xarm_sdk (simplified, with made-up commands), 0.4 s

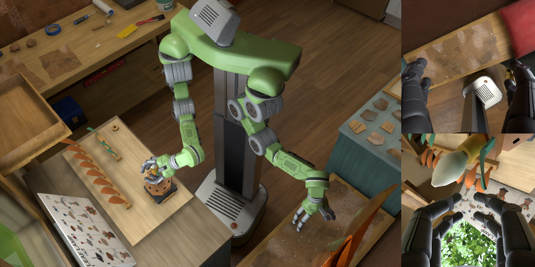R 447 -129 277, 40 -71 -58, 35 71 -61, 18, tips 18 -18 147, 18 17 146, -18 17 146, -18 -17 147. L 236 535 189, 9 18 -98, 77 -64 -5, 126, tips 18 74 147, 18 -74 147, -18 -74 147, -18 74 147. Base. Camera 911 535 1540, -48 -37 -80, -55 83 -6
right.set_servo_cartesian([446.6, -129.3, 277.2, -133.5, 32.3, -177.1])
right.set_gripper_position(124)
right.move_thumb(18.4, -17.6, 146.6)
right.move_index(18.4, 16.8, 146.5)
right.move_middle(-18.4, 16.8, 146.2)
right.move_ring(-18.4, -17.0, 146.5)
left.set_servo_cartesian([236.1, 535.3, 188.9, -176.9, -11.3, 49.6])
left.set_gripper_position(850)
left.move_thumb(18.4, 74.0, 146.6)
left.move_index(18.4, -74.1, 146.5)
left.move_middle(-18.4, -74.1, 146.5)
left.move_ring(-18.4, 74.1, 146.5)
base.move(0.0, 0.0, 0.0)

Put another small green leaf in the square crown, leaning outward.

right.set_servo_cartesian([482.9, -207.6, 271.2, -135.8, 30.2, -195.5])
right.set_gripper_position(187)
right.move_thumb(18.4, -21.7, 146.6)
right.move_index(18.4, 22.3, 146.5)
right.move_middle(-18.4, 22.2, 146.2)
right.move_ring(-18.4, -22.5, 146.6)
left.set_servo_cartesian([236.4, 535.2, 188.9, -176.8, -11.3, 49.5])
